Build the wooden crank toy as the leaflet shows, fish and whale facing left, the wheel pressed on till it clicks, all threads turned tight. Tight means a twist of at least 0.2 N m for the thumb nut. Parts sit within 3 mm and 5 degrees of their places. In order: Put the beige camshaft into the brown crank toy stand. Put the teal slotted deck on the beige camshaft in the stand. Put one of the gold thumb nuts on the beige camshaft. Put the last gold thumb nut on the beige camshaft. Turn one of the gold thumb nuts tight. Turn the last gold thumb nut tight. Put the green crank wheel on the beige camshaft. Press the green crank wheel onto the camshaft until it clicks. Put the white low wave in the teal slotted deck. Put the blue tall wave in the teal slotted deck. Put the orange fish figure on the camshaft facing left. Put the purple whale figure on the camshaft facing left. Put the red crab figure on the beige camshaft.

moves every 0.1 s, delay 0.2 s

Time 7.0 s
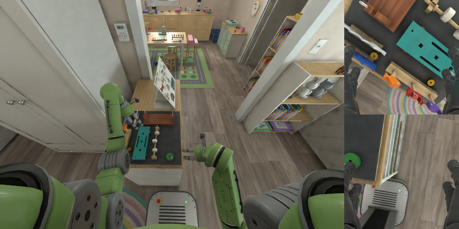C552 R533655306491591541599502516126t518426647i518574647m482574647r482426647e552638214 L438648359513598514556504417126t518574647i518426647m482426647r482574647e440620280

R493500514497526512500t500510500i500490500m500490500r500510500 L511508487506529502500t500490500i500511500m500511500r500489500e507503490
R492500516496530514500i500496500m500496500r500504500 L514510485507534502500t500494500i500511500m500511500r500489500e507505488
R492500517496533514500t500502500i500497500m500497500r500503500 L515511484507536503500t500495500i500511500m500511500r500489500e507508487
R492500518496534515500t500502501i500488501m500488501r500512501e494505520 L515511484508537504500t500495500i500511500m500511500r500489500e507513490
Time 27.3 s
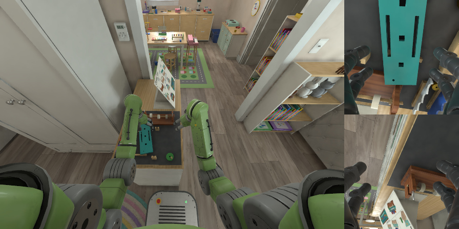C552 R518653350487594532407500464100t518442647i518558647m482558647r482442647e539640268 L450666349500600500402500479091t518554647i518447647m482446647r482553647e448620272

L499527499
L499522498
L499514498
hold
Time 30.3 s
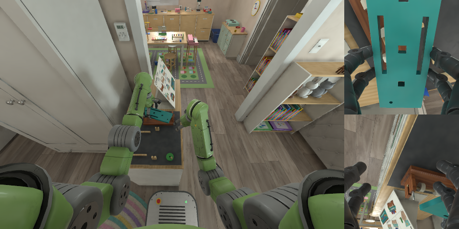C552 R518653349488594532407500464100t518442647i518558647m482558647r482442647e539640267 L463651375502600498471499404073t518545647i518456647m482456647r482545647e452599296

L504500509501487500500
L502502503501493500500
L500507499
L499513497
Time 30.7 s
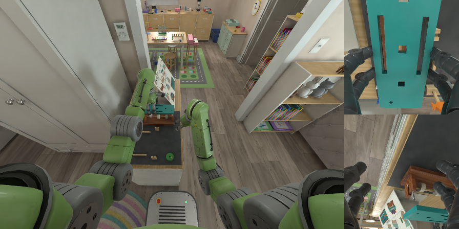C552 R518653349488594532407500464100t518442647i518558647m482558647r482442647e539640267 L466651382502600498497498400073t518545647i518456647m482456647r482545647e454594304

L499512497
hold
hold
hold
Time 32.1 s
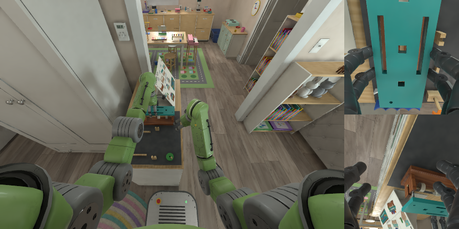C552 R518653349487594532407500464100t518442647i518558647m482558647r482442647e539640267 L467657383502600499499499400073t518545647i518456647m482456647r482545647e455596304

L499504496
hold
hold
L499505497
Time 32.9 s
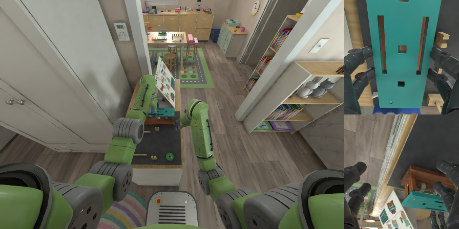C552 R518653349487594532407500464100t518442647i518558647m482558647r482442647e539640267 L467661382502600499499499400073t518545647i518456647m482456647r482545647e455598304

L499501497
hold
hold
L498500497t500477497i500536492m500536492r500463492
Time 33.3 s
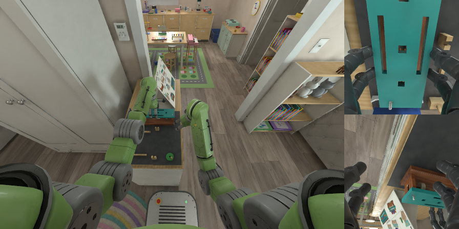C552 R518653349487594532407500464100t518442647i518558647m482558647r482442647e539640267 L467664382502600499499499400073t518545647i518456647m482456647r482545647e455600304

Lt500492499i500513499m500513499r500487499
Lt500501500i500499500m500499500r500501500
Lt500501500i500499500m500499500r500501500
Lt500501500i500498500m500498500r500501500
Lt500502500i500498500m500498500r500501500
Lt500505500i500495500m500495500r500505500
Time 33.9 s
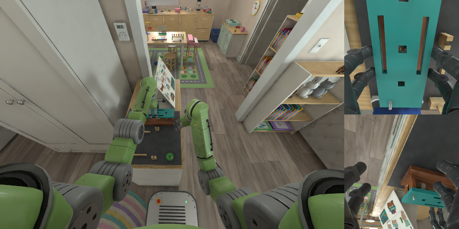C552 R518653349487594532407500464100t518442647i518558647m482558647r482442647e539640267 L467664383502600499499499400078t518547647i518453647m482453647r482547647e455600304

Lt500511500i500490500m500490500r500511500
Lt500509500i500490500m500490500
Lr500506500
Lt500501500
Lm500499500
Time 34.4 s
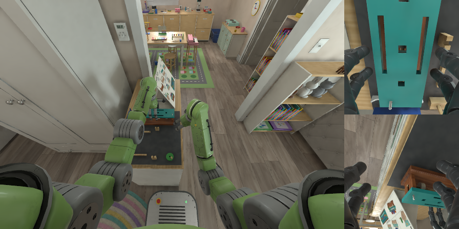C552 R518653349487594532407500464100t518442647i518558647m482558647r482442647e539640267 L467664383502600499499499400096t518557647i518445647m482445647r482556647e455600304

hold
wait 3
L499498497
L499489497
L496481496501500500500
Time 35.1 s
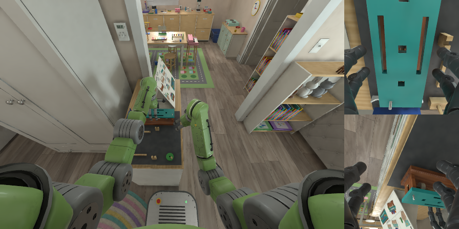C552 R518653349487594532407500464100t518442647i518558647m482558647r482442647e539640267 L467664383502600499499499400100t518558647i518442647m482442647r482558647e455600304

L483479494503502500500
L468484492505503500500
L455489491506504499500
L448495489505504499500e481511493
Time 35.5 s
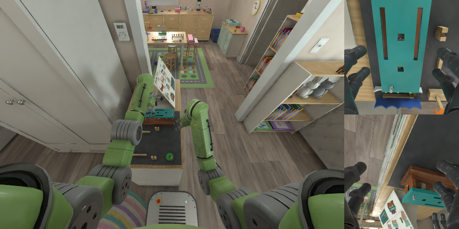C552 R518653349487594532407499464100t518442647i518558647m482558647r482442647e538640267 L462656382502600502497503400100t518558647i518442647m482442647r482558647e453598302

L446499489500505500500e480504502
L447502491495505500500e480494512
L453503493492504500500e481487520
L460504493491504500500e484485522
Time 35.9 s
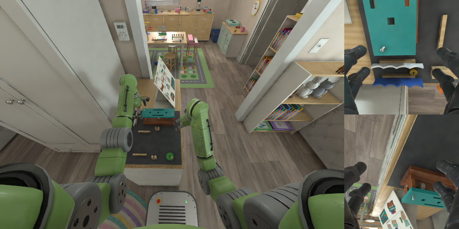C552 R518652350487594532407500464100t518442647i518558647m482558647r482442647e539640268 L441654379504600506490506401100t518558647i518442647m482442647r482558647e444602296

L469503493492503500500e488486520
L478502494495502500500
L488501495498501500500
hold
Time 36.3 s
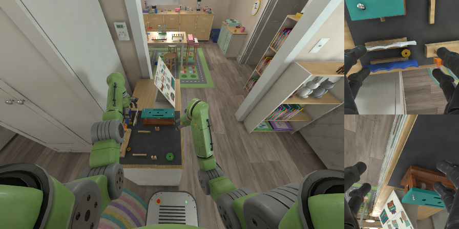C552 R518652349487594532407500464100t518442647i518558647m482558647r482442647e539639267 L425655376504600494485495401100t518558647i518442647m482442647r482558647e436597301

hold
hold
hold
hold
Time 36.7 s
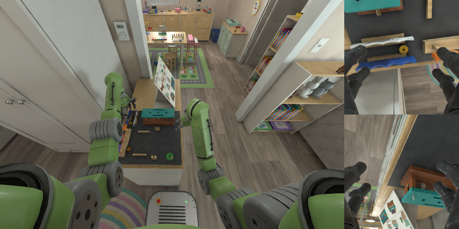C552 R518652349487594532407500464100t518442647i518558647m482558647r482442647e539639268 L423655376504600493484494401100t518558647i518442647m482442647r482558647e434597302

Lt500503500i500498500m500498500r500502500
Lt500514497i500486497m500486497r500514497
Lt500529490i500470491m500470491r500530491
Lt500534484i500462484m500462484r500538484
Lt500527485i500469484m500469484r500531484
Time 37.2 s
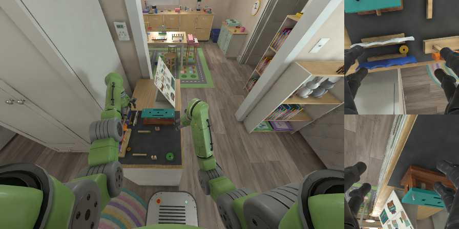C552 R518652349487594532407500464100t518442647i518558647m482558647r482442647e539639268 L423655376504600493484494401116t518567645i518434646m482434646r482566646e434597302

Lm500483489
Lt500507495
Lt500503497
hold
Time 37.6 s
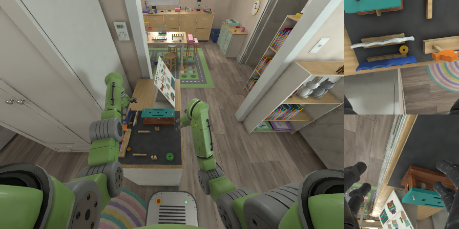C552 R518652349487594532407500464100t518442647i518558647m482558647r482442647e539639268 L423655376504600493484494401126t518599629i518399629m482399630r482601630e434597302

Lm500510509r500489509
Lm500515511r500485511
Lm500516511r500484511
Lm500517510r500483510
Lm500517509r500483509
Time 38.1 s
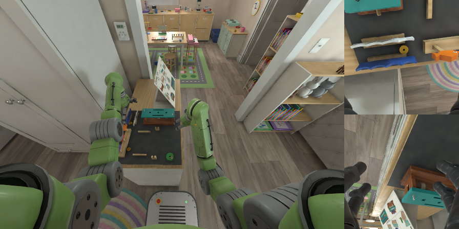C552 R518652349487594532407500464100t518442647i518558647m482558647r482442647e539639268 L423655376504600493484494401126t518601627i518398629m482405635r482594635e434597302

Lm500518508r500482508
Lm500518507r500482507
Lm500518506r500482506
Lm500519504r500481504
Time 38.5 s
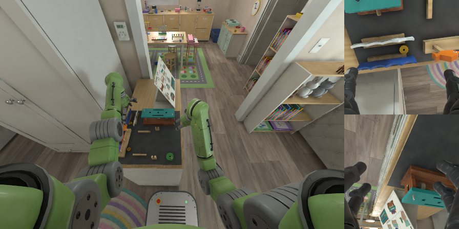C552 R518652349487594532407500464100t518442647i518558647m482558647r482442647e539639268 L423655376504600493484494401126t518601627i518398629m482426647r482574647e434597302

Lm500518503r500481503
Lm500514502r500486502
Lm500511500r500488500
Lm500508500
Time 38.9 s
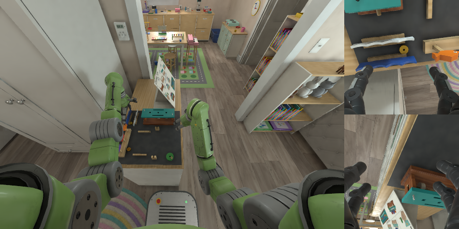C552 R518652349487594532407500464100t518442647i518558647m482558647r482442647e539639268 L423655376504600493484494401126t518601627i518398629m482448653r482552653e434597302

Lm500499498r500501498
Lm500506499r500494499
Lm500506499r500493499
Lm500509499r500491499
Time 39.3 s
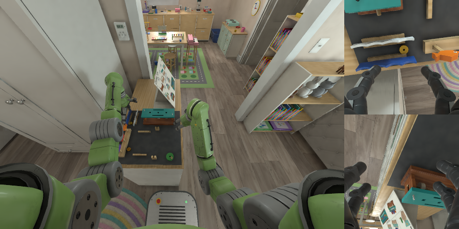C552 R518652349487594532407500464100t518442647i518558647m482558647r482442647e539639268 L423655376504600493484494401126t518601627i518398629m482458653r482541652e434597302

Lm500507498r500493498
Lm500506498r500495498
Lm500505498r500495498
Lm500505498r500495498
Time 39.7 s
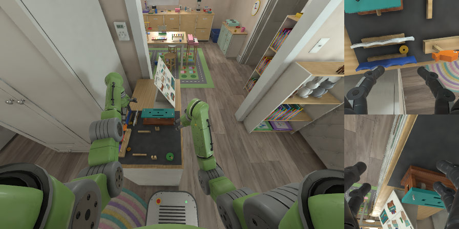C552 R518652349487594532407500464100t518442647i518558647m482558647r482442647e539639268 L423655376504600493484494401126t518601627i518398629m482466651r482533651e434597302

Lm500505498r500495498
Lm500505498r500496498
Lm500503498
Lr500499499
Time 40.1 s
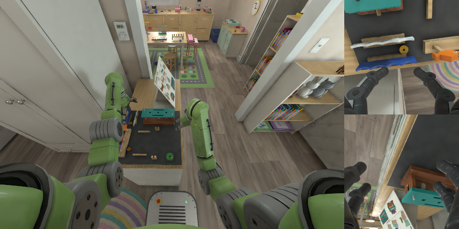C552 R518652349487594532407500464100t518442647i518558647m482558647r482442647e539639268 L423655376504600493484494401126t518601627i518398629m482472649r482527648e434597302

hold
L499506497
L499517497
L499526497
L499530497500500500500
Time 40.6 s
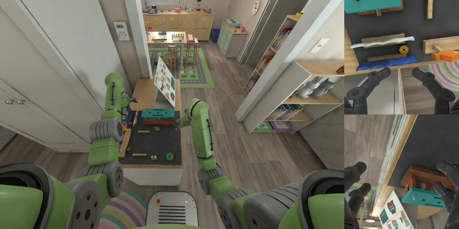C552 R518652349487594532407500464100t518442647i518558647m482558647r482442647e539639268 L423656376504600493484494401126t518601627i518398629m482476647r482524647e434597302

L499530495
L500527495500500500500
L500523494
L500519493
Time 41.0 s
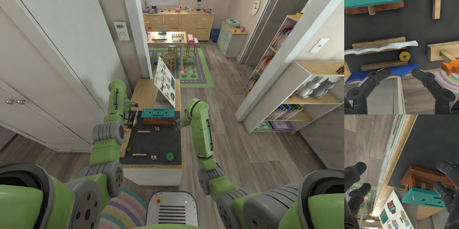C552 R518652349487594532407500464100t518442647i518558647m482558647r482442647e539639268 L423668375504600492484493402126t518601627i518398629m482475647r482525647e434603302

L499516493
L499515494
L499514494
L500512494
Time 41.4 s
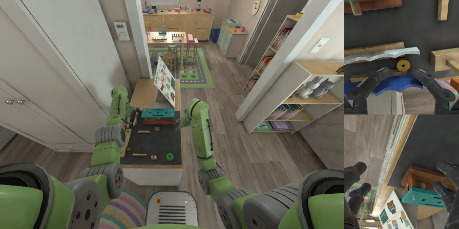C552 R518652349487594532407500464100t518442647i518558647m482558647r482442647e539639268 L423677374504600492484493402126t518601627i518398629m482475647r482525647e435607301

L500508496
L499503497
hold
hold
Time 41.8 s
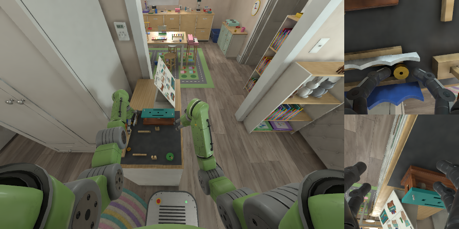C552 R518652349487594532407500464100t518442647i518558647m482558647r482442647e539639268 L424682372504600492484493402126t518601627i518398629m482476646r482525647e435609300

hold
Lm500504501r500496501
hold
Lm500504501r500496501
Lm500504501r500495501
Lm500504501r500495500
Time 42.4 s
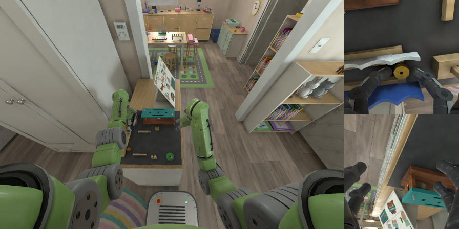C552 R518652350487594532407500464100t518442647i518558647m482558647r482442647e539639268 L423682372504600492484493402126t518601627i518398629m482477647r482522648e435609300

Lm500505501r500494500
Lr500493499
Lm500505501r500493499
Lm500506500r500492499
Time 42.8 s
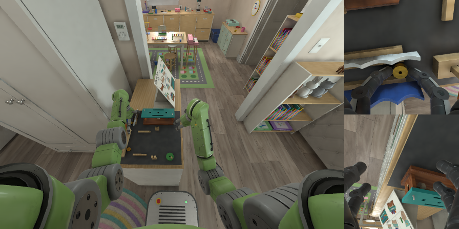C552 R518652350487594532407500464100t518442647i518558647m482558647r482442647e539639268 L423681373504600493484493402126t518601627i518398629m482479649r482517648e435609300

hold
Lr500493498
hold
hold
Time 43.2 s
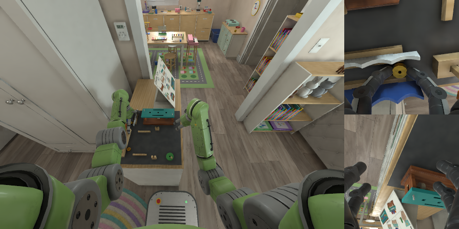C552 R518652350487594532407500464100t518442647i518558647m482558647r482442647e539639268 L423681373504600493484493401126t518601627i518398629m482479650r482516649e435609300

L500498498m500505499
L500491499
L499483502
L499478503
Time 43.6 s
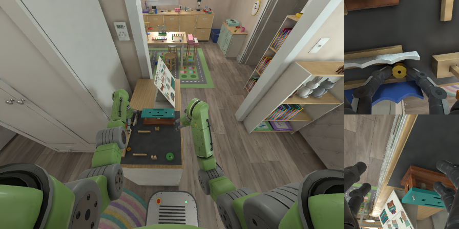C552 R518652350487594532407500464100t518442647i518558647m482558647r482442647e539639268 L423680373504600492484493402126t518601627i518398629m482479650r482515649e435609300

L500478502
L500482501r501495498
L499490500
hold
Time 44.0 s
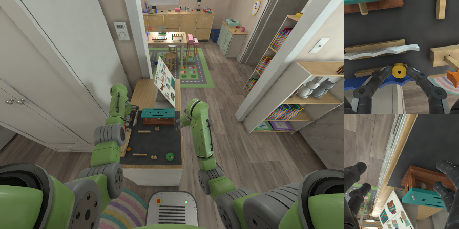C552 R518652349487594532407500464100t518442647i518558647m482558647r482442647e539639268 L423672375504600492484493402126t518601627i518398629m482479650r482515649e435605301

L499500498
hold
L501498497
L506491492
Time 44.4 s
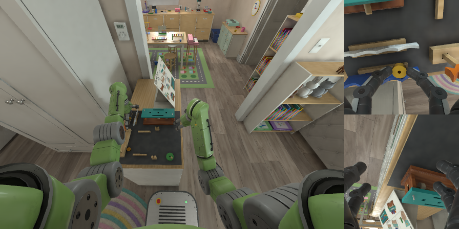C552 R518652349487594532407500464100t518442647i518558647m482558647r482442647e539639268 L423670375504600492484493402126t518601627i518398629m482479650r482515648e435603302

L512482486e509500494
L520473479501500500500e513501487
L526468474501500500500
L534473467501500500500
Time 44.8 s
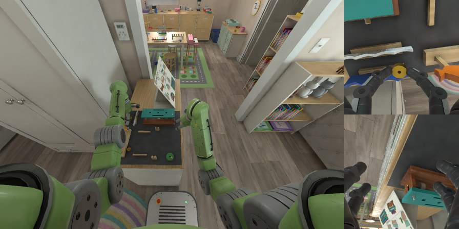C552 R518653349487594532407500464100t518442647i518558647m482558647r482442647e539640267 L427665372504600493484494401126t518601627i518398629m482479650r482515648e436604299

L539482462
L542492460500500500500
L543499460501500500500
L544502459e517511470
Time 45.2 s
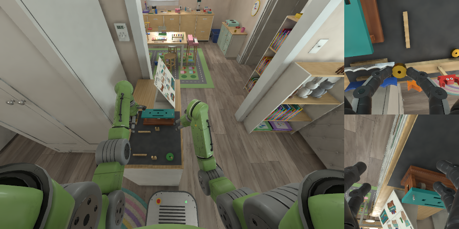C552 R518653350487594532407500464100t518442647i518558647m482558647r482442647e539640267 L443654358503600496484497401126t518601627i518398629m482479650r482515648e443605285

L544504459500500500500e515517473
Re502501506 L542513460500500500500e512519474
L540523462500500500500
L534534467500500499500
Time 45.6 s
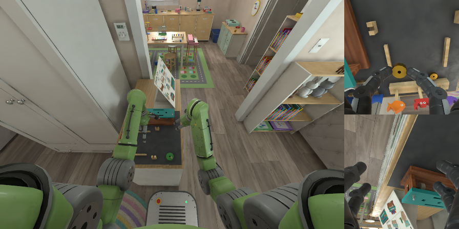C552 R518652350487594532407500464100t518442647i518558647m482558647r482442647e539639268 L462654342502600499484500401126t518601627i518398629m482479650r482515648e450609268

L528541472500500499500
L519540480
L512535487501500500500
L505528493
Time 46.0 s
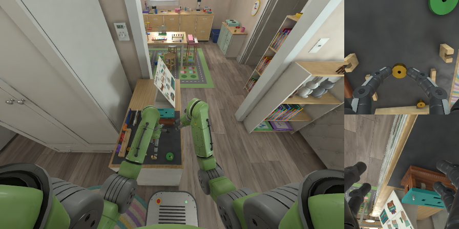C552 R518652350487594532407500464100t518442647i518558647m482558647r482442647e538639268 L476669329501600500484500401126t518601627i518398629m482479650r482515648e451617255

L501522496
L499515498500500499500
L499509498
L498505498
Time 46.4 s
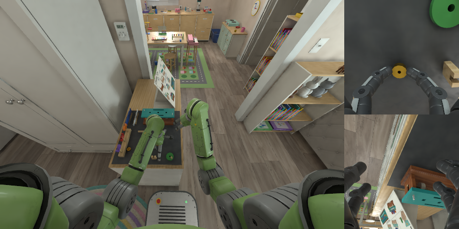C552 R518652350487594532407500464100t518442647i518558647m482558647r482442647e538639268 L479680327501600500484501401126t518601627i518398629m482479650r482515648e451622252

hold
hold
hold
Lm500493500r500505499
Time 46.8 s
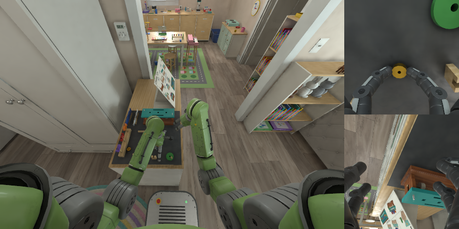C552 R518652350487594532407500464100t518442647i518558647m482558647r482442647e538639268 L478681327502600500484501401126t518601627i518398629m482479650r482515648e451623252

hold
Lm500493500
Lm500496499r500506500
Lm500497499r500506500
Lm500497499r500506500
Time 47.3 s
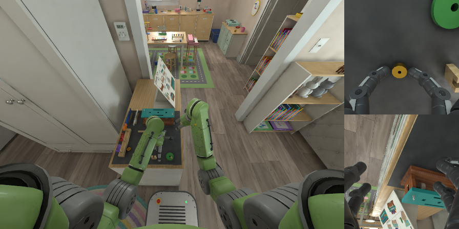C552 R518652350487594532407500464100t518442647i518558647m482558647r482442647e538639268 L478681327502600500484501401126t518601627i518398629m482473650r482519647e451623252

Lm500497499r500506500
Lm500498498r500505499
hold
Lm500501498
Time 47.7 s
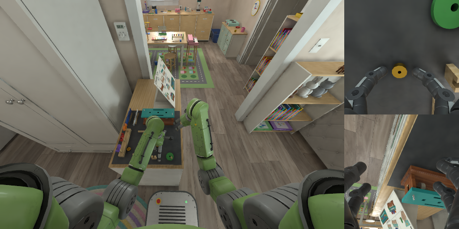C552 R518652350487594532407500464100t518442647i518558647m482558647r482442647e538639268 L478681327502600500484501401126t518601627i518398629m482469649r482526648e451623252

Lm500502499
hold
L499498499
L499488499
L499479498
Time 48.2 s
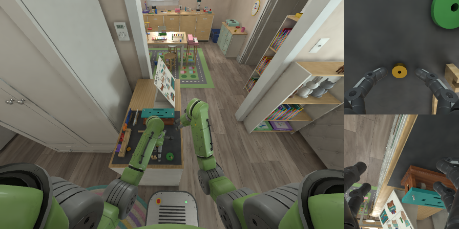C552 R518652350487594532407500464100t518442647i518558647m482558647r482442647e538639268 L478681327502600500484501401126t518601627i518398629m482470647r482529647e451623252

L499476498
L498478498
L498487498
hold
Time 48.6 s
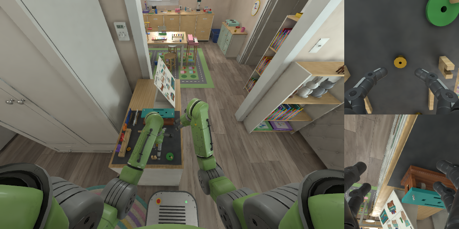C552 R518652350487594532407500464100t518442647i518558647m482558647r482442647e538639268 L479672327502600501484501401126t518601627i518398629m482470647r482529647e451620252

L499501499
hold
Lt500499500r500501500
Lt500496503i500504503m500494501r500507502
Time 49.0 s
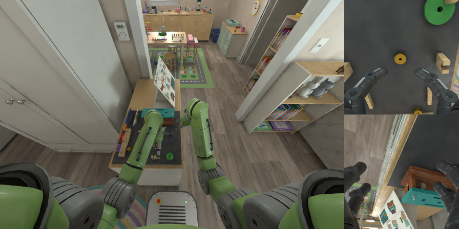C552 R518652350487594532407500464100t518442647i518558647m482558647r482442647e538639268 L478670327502600501484501401126t518601627i518398629m482470647r482529647e451619252

Lt500489510i500513509m500479503r500521503
Lt500480516i500522515m500465502r500535502
Lt500478515i500524514m500464498r500536498
Li500517510m500475496r500525496
hold
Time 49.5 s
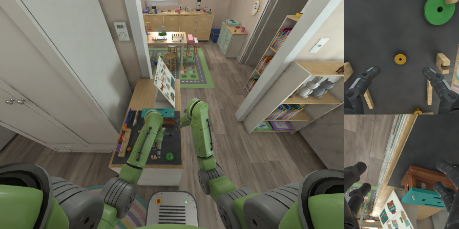C552 R518652350487594532407500464100t518442647i518558647m482558647r482442647e538639268 L478670327502600500484501401126t518590637i518409637m482451650r482549650e451619252

hold
Lr500502500
R498500498500499499500t500503500i500498500m500498500r500502500 L498500498500501500500t500496500i500504500m500503500r500497500
R496501496500493497500t500509500i500492500m500492500r500508500 L492498501501506500500t500490500i500509500m500509500r500491500
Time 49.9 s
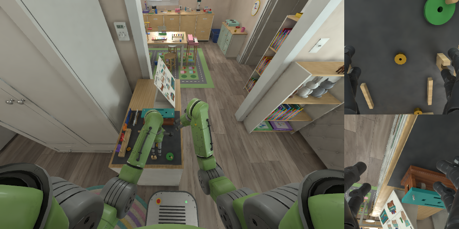C552 R518652350487594532407500464100t518442647i518558647m482558647r482442647e538639268 L478670327502600500484501401126t518574646i518425646m482427647r482573646e451619252

R492502495500486495500t500512500i500489500m500489500r500511500 L485495504502512499500t500488500i500512500m500512500r500488500
R488504493500478492500i500488500m500488500r500511500 L477493507503519499500t500489500i500511500m500511500r500489500e499506509
R485505491500472490500t500505500i500488500m500488500r500512500 L470491510504526500500t500493500i500511500m500511500r500489500e498508510
R484506489500467489500t500503500i500488500m500488500r500512500 L464488513506531500500t500495500i500511500m500511500r500489500e497508512
